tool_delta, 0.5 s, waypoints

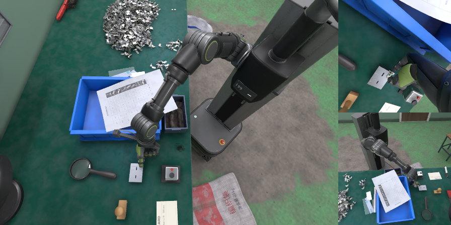R -49 702 94, -10 59 -80, 19 80 56, 13, tips 16 30 113, 19 69 113, 6 50 70, -12 46 63, -26 43 58. Camera 1501, 7 91 40, 100 -8 0

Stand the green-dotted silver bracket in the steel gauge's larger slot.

R500500500500500500490t500505501i502488498m500500500r500500500l500500500
